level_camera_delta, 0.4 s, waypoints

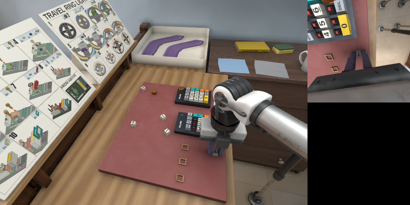R 163 484 307, 1 100 -1, 98 -1 -18, 19. Camera 1387, -4 67 74, 100 6 0

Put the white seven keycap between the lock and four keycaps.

R500497501500502500481
